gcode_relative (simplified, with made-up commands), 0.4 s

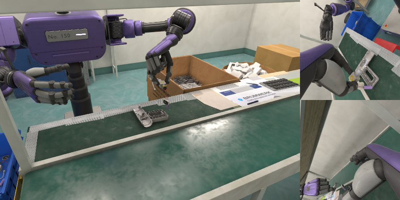R 660 -47 291, 1 100 3, 99 0 -16, 168, tips 26 -18 216, 37 182 218, 7 183 219, -22 184 213, -49 181 180. L 729 426 212, 39 1 -92, 14 99 6, 15, tips 25 -51 217, 28 -106 219, 12 -79 110, -18 -75 98, -39 -73 89. Camera 1620 -10 651, -81 33 -49, 38 92 -1

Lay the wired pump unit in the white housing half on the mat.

T2 G91 G1 X10.3 Y-83.7 Z-3.5 A-0.1 B0.1 C6.8 S0.2
